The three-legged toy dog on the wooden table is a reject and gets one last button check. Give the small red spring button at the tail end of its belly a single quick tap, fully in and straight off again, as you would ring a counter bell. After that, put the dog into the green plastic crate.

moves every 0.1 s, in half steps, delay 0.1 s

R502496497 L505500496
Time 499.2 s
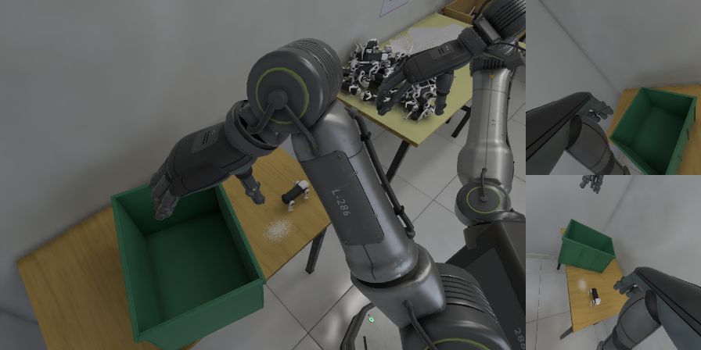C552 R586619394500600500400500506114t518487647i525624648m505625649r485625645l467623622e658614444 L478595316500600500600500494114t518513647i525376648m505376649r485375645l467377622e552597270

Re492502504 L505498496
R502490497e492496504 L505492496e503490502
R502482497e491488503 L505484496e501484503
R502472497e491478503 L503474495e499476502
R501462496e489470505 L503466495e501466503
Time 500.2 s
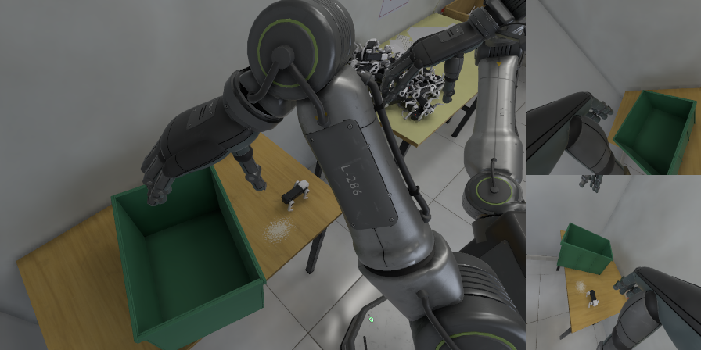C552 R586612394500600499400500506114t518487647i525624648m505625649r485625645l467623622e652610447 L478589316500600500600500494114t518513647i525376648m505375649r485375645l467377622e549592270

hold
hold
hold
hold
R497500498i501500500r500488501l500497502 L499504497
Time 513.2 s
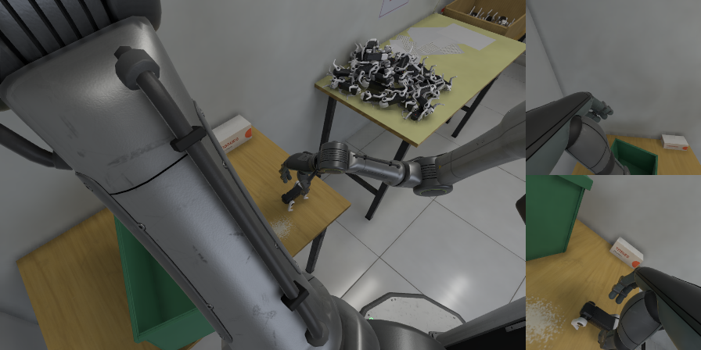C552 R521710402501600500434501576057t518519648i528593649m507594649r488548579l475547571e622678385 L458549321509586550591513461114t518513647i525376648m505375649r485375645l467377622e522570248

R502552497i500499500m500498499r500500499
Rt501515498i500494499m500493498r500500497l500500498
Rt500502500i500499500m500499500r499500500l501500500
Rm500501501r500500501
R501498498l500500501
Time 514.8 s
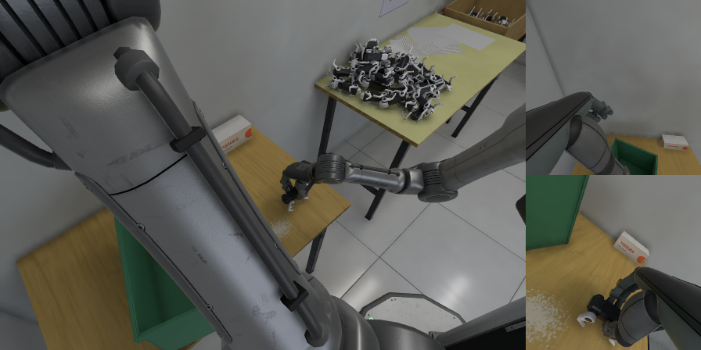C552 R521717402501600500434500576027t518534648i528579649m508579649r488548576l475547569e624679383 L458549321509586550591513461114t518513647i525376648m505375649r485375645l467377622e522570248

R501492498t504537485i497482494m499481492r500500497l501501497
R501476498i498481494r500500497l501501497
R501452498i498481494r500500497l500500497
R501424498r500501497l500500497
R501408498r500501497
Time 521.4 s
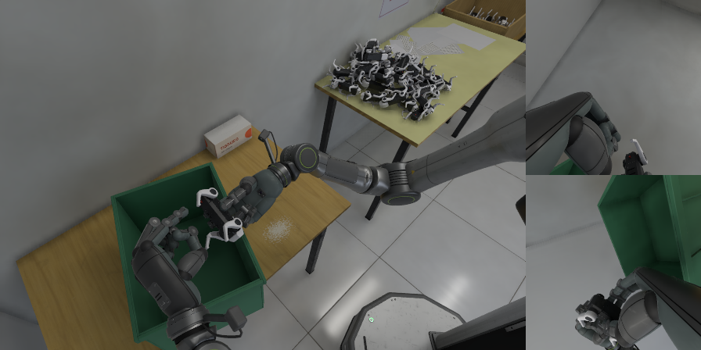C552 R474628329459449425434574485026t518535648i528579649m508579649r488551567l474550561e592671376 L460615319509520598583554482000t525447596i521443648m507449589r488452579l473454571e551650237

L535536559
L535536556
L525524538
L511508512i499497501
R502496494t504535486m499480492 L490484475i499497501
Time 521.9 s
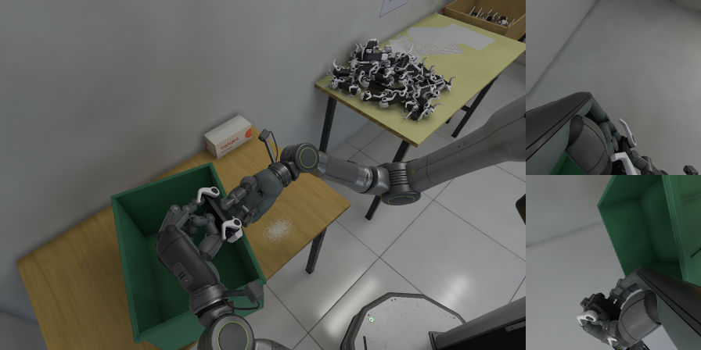C552 R474628329458449425435574485026t518535647i528579649m508579649r488551567l474550561e593672376 L465621329509519598582554482000t525447596i520441648m507449589r488452579l473454571e557653244

L474462442
L463448422
L463446422i501504499
L476460446i500502499
Li500503499
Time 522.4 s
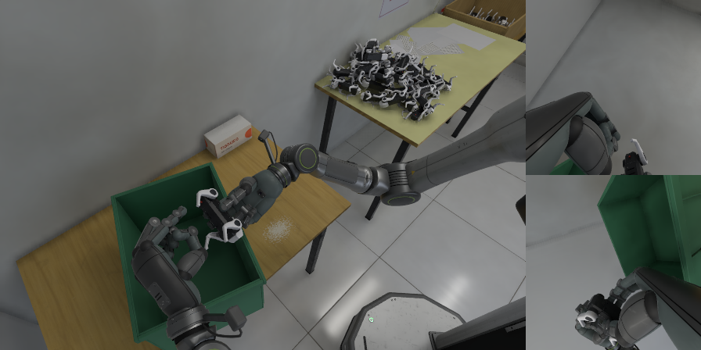C552 R474628328459449425435574485026t518535648i528579649m508579649r488551567l474550561e592671376 L459613316509520598583553482000t525447596i520442648m507449589r488452579l473454571e549649234

L500490493
Li500502500
Li500501500
hold
Li500499500
R501498498 L501494491
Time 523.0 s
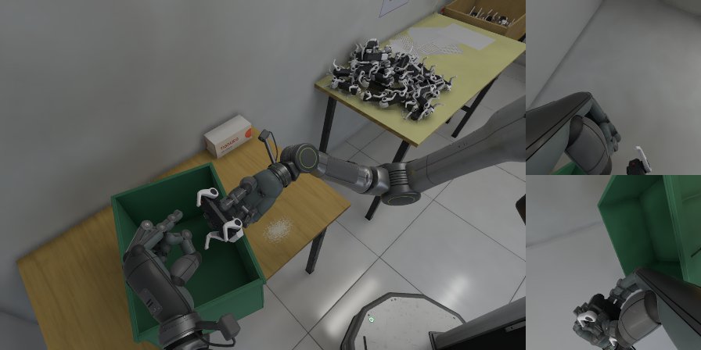C552 R474628328459449425434574485026t518535648i528579649m508579649r488551567l474550561e592671376 L458612315509520598583553482000t525447596i521444648m507449589r488452579l473454571e549648234

R492504497508498498500 L493476464
R478512497518496498500 L486456431501500503500
R460522495534492496500 L490440400i500498501
R447532494546490492500 L501438383501500503500
R442538493553490492500 L513442386502500504500
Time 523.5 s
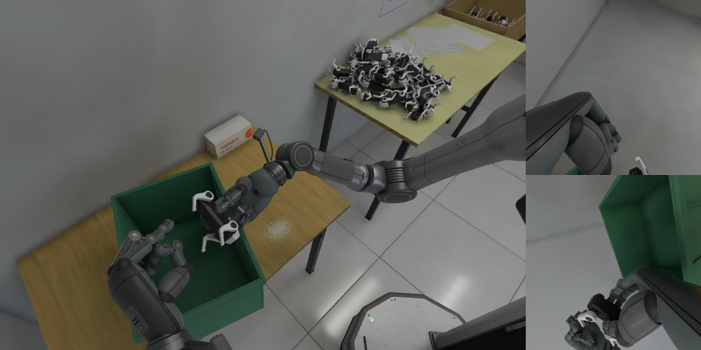C552 R469631328461459418436576493026t518535648i528579649m508579649r488551567l474550561e585667378 L456606304508520598582554482000t525448595i521445648m507449589r488452579l473454571e545646222

R441540495555490489500 L518448397
R446542498555490489500 L518458418
R447544501557492487500 L515466438501502503500
R452546504555492489500 L510480463
R456546505554492488500
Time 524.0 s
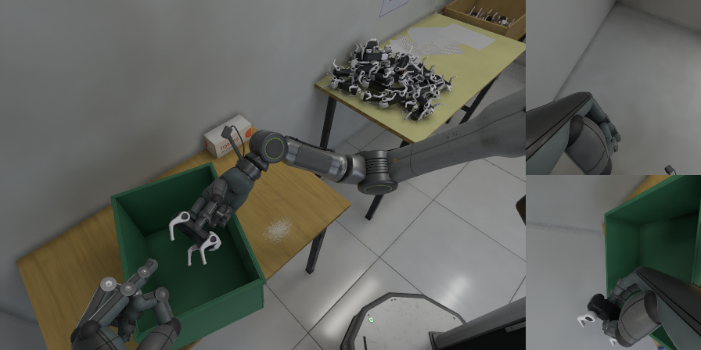C552 R457643327466498406441579520026t518535648i528579649m508579649r488551567l474550561e570657377 L458596285508519598581556482000t525447595i521444648m507449589r488452579l473454571e545644208

R466540504545492489500
R476532503535494490500
R487518501523498494500
hold
hold
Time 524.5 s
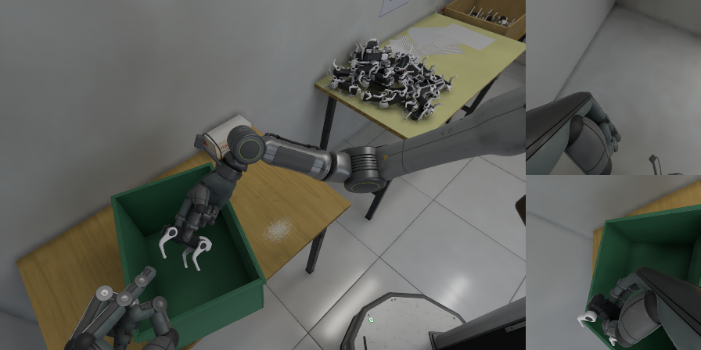C552 R451652328471526408445574538026t518535648i528579649m508579649r488551567l474550561e562651373 L459596283508519598581556482000t525447595i521444648m507449589r488452579l473454571e545644207

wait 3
L503496499
hold
hold
R503498502
hold
hold
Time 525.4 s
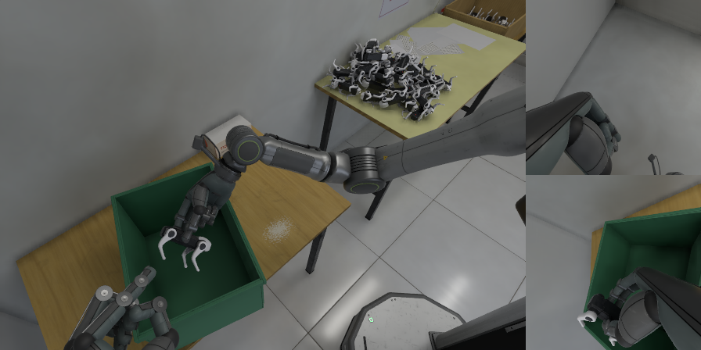C552 R451652328471527408445574539026t518535648i528579649m508579649r488551567l474550561e562651373 L459596283508519598581556482000t525447595i521444648m507449589r488452579l473454571e545644207

hold
R496508502509498497500
R489520502519496493500
R482532505530494491500
R479540506537494488500
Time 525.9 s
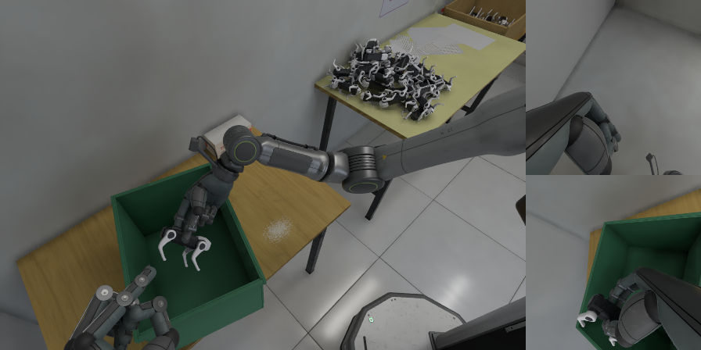C552 R449656329473536410447572545026t518535648i528579649m508579649r488551567l474550561e559649371 L459596283508519598581556482000t525447595i521444648m507449589r488452579l473454571e545644207

R481546507540494486500
R484548506542494487500
R488550507543492485500 L504496501
R491552506543492485500
R494554506542494484500
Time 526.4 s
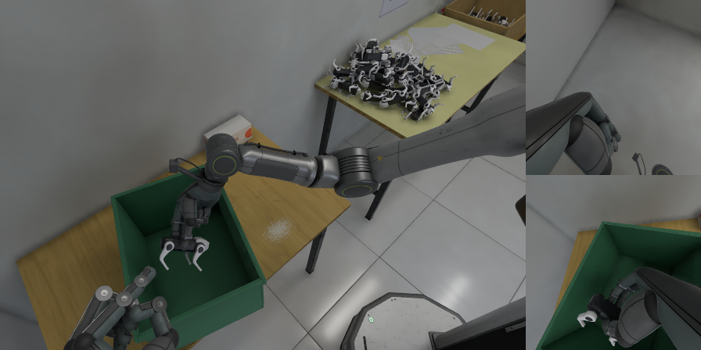C552 R445668331483563424450561562026t518535648i528579649m508579649r488551567l474550561e552642363 L459596283508519598581556482000t525447595i521444648m507449589r488452579l473454571e545644207

R498556506542494484500
R500558507542494484500
R503560507542492487500
R506562506542492487500
R508564506542492487500
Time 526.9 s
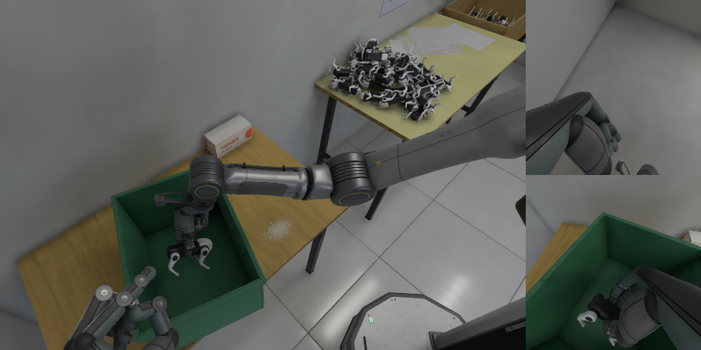C552 R445682334495584446452546575026t518535648i528579649m508579649r488551567l474550561e547637354 L459596283508519598581556482000t525447595i521444648m507449589r488452579l473454571e545644207

R510564507544492488500
R512568508544492491500t505534487i497480494m499479491
R513568506545492494500
R514574507544492495500
R516578505543490500500
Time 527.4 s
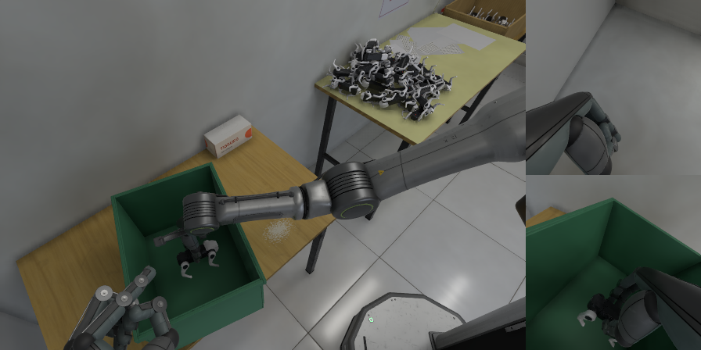C552 R447698336505597475450524583026t519534648i528578649m508578649r488551567l474550561e545633343 L459596283508519598581556482000t525447595i521444648m507449589r488452579l473454571e545644207

R516580505541488503500
R515572503533490508500
R513554502523492508500t502536486m499481491
R512538501516494508500 L503498502
R512526501510496507500
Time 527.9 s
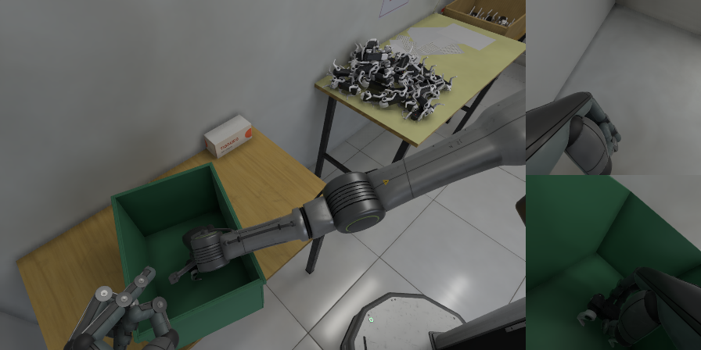C552 R449713338502600497444503583026t519534648i528578649m507578649r488551567l474550561e544631335 L459596283508519598581556482000t525447595i521444648m507449589r488452579l473454571e545644207

hold
hold
R509496501
hold
hold
hold
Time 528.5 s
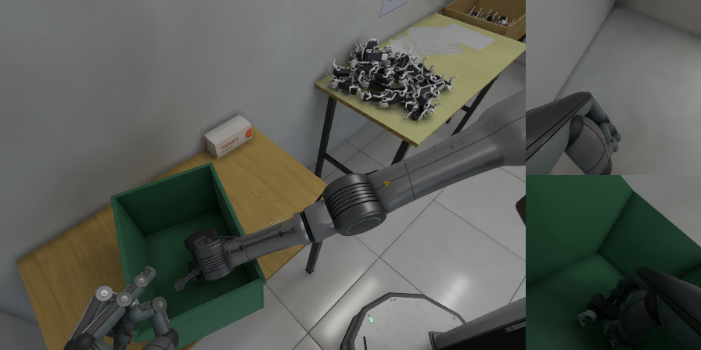C552 R449715338501600500443501582026t519534648i528578649m507578649r488551567l474550561e544630333 L459596283508519598581556482000t525447595i521444648m507449589r488452579l473454571e545644207

hold
Rt501527491i499485495m499486494
Rt500509498i500495499m500495499
Rt501500500i500501500m501500500
Rt501500500m500501500
Ri499501500
Rt500500499i499501500m500501500
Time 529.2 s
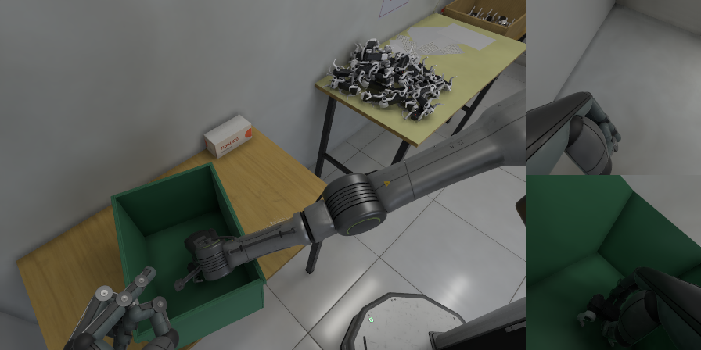C552 R449715338501600500443501582030t519532648i528580649m508579650r488551567l474550561e544630333 L459596283508519598581556482000t525447595i521444648m507449589r488452579l473454571e545644207

Rt500498499i500503500m500503499
Rt499493499i500507499m500507499r500498503l500498502
Rt499490500i501509500m500509500r500497504l500499504
Rt499490500i500510500m500510500r500498508l501497505
Rm500506500l501499506
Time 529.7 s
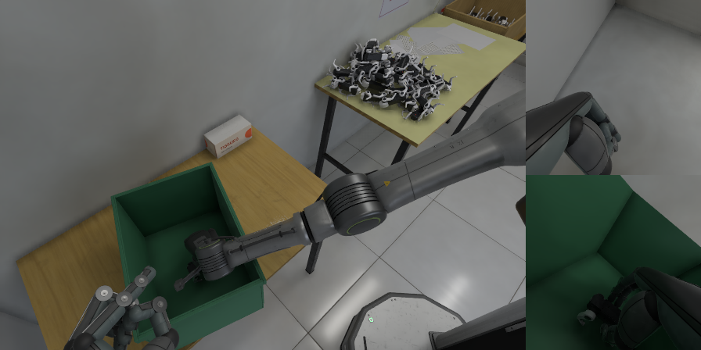C552 R449715338501600500443501582047t518523648i528589649m508588649r488549570l474548564e544630333 L459596283508519598581556482000t525447595i521444648m507449589r488452579l473454571e545644207

Ri500502500r500499505
R509490504r500500502l500501503
R508472506494502498500r500500502l501500502
R509452508489506495500r500500502
R506430506478508493500
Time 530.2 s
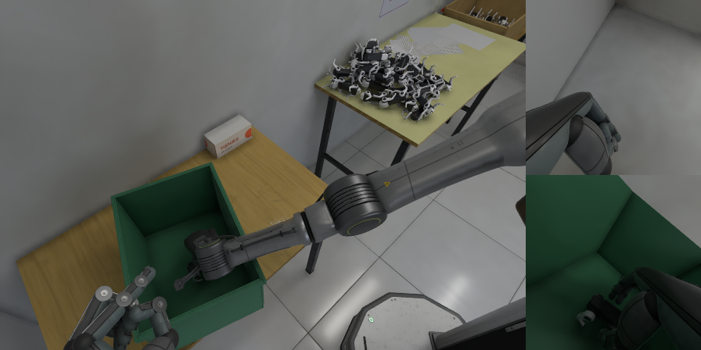C552 R449713338501600498444502583056t518519647i528593649m508593649r488548577l474547570e546634335 L459596283508519598581556482000t525447595i521444648m507449589r488452579l473454571e545644207

R501416503468510493500l500500501
R497412498459510497500
R493414496457510500500
R494420494457508503500
R493422493458508506500
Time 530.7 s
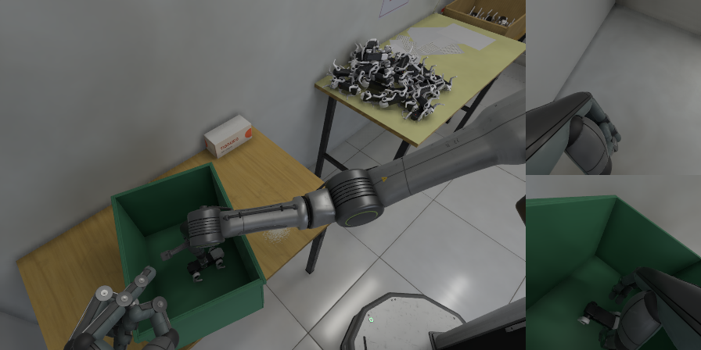C552 R448697337502597474450524583056t518519647i528593649m508593649r488548578l474547571e547636344 L459596283508519598581556482000t525447595i521444648m507449589r488452579l473454571e545644207

R494424494457508507500
R496426492456508509500
R499430494456508512500
R500432493457508515500
R502432494457508515500
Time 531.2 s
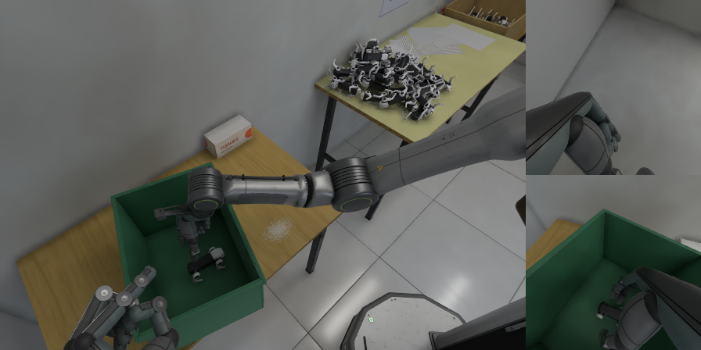C552 R446682334495586448453543577056t518519647i528593649m508593649r488548578l474547571e548638353 L459596283508519598581556482000t525447595i521444648m507449589r488452579l473454571e545644207

R504434493457508515500
R508436496457506515500
R511440495458506516500
R513442494458506516500
R517442492457506515500
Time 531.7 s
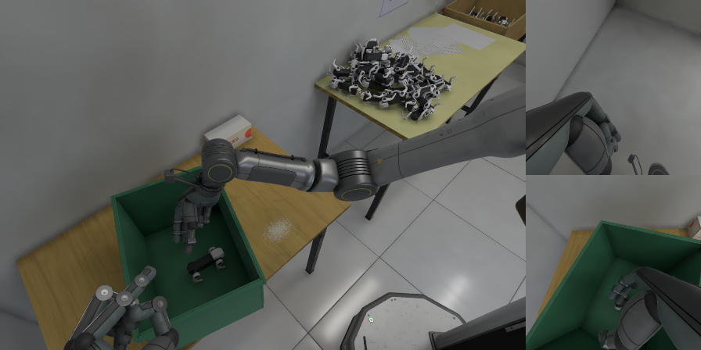C552 R446667331482563424450561562056t518519647i528593649m508593649r488548578l474547571e553644365 L459596283508519598581556482000t525447595i521444648m507449589r488452579l473454571e545644207

R522444493457506515500
R523446491457508515500
R523452494461506512500
R523458494465506510500
R518448495476502508500
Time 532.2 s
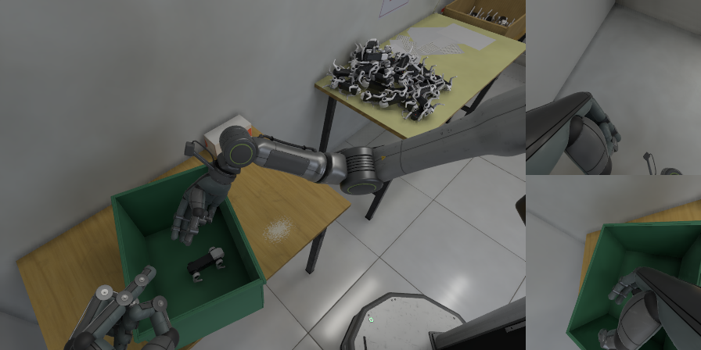C552 R450654329472535411447572545056t518519647i528593649m508593649r488548578l474547571e560650372 L459596283508519598581556482000t525447595i521444648m507449589r488452579l473454571e545644207

R511436498
R504440498
R503464499
hold
hold
